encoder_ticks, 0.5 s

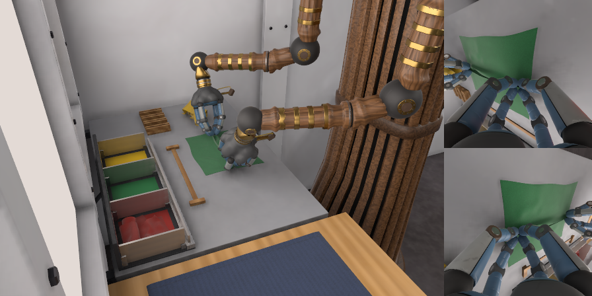R joints 31 -6 11 91 29 -103 -76, 404 -374 22, 9 52 -85, 79 47 38, 5, tips 0 -11 178, 15 0 179, 0 14 179, -15 2 179. L joints -59 0 26 85 30 -74 -28, 440 -150 23, -9 -52 -85, -60 71 -38, 8, tips 0 13 179, 13 0 179, 0 -14 179, -15 -2 179. Torso joints 606. Base. Camera 992 818 794, -39 -74 -54, -88 48 -2
2399,1985,2175,3086,2373,880,1189,5,0,-11,178,15,0,179,0,14,179,-15,2,179,1382,2053,2349,3017,2394,1205,1731,8,0,13,179,13,0,179,0,-14,179,-15,-2,179,606,0,0,2048

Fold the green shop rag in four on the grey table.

2398,1985,2174,3084,2372,882,1188,0,0,-8,179,3,0,181,0,3,181,-14,0,180,1381,2053,2349,3015,2393,1206,1731,0,0,9,179,2,0,179,0,-2,181,-13,0,179,605,0,0,2048
